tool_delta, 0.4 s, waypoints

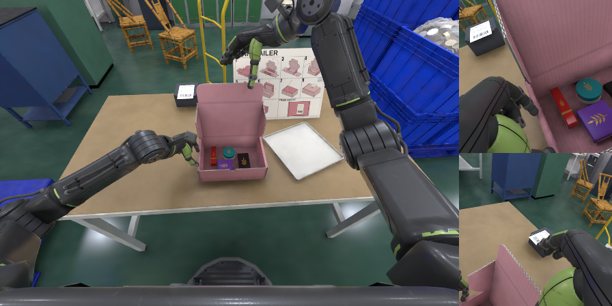R 20 253 479, -39 91 -13, -59 -13 79, 96, tips 15 -14 122, 21 107 123, 4 108 124, -13 109 120, -29 106 101. L -116 506 381, 35 94 1, 3 0 -100, 31, tips 16 -14 124, 15 -75 125, 7 -44 73, -10 -40 64, -22 -39 59. Base. Head 0 52. Camera 1394, 0 79 61, 100 0 0

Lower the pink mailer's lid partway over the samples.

R469574500500505496500t500500501i500500501m500500500r500500500l500500500 L497502510499499500504t499501499i499495501m500500500r500500500l500500500 B500500500 E501500
